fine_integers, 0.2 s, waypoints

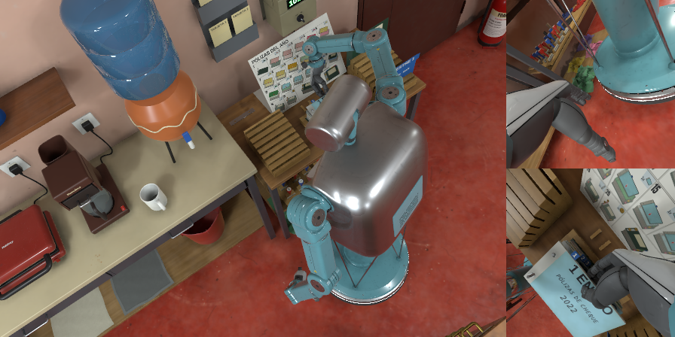R 422 -347 837, -86 25 -45, 47 4 -88, 12, tips 17 38 120, 22 68 127, 4 64 128. L 104 322 407, -8 12 -99, -57 81 14, 96, tips 15 12 123, 21 -106 124, 4 -106 125. Base. Camera -252 592 2327, 42 -28 -87, -77 -62 -17
42206,-34735,83712,-15722,-13992,6895,1239,1657,3828,12000,2171,6750,12748,440,6385,12761,10414,32221,40652,9260,-29529,-2112,9600,1517,1199,12309,2120,-10564,12425,406,-10618,12530,0,0,0

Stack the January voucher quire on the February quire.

42211,-34669,83596,-16315,-14524,6524,1214,1647,3762,11982,2170,6709,12746,441,6359,12762,10441,32235,40651,9261,-29530,-2112,9600,1514,1192,12311,2123,-10561,12426,406,-10614,12531,9,-3,2
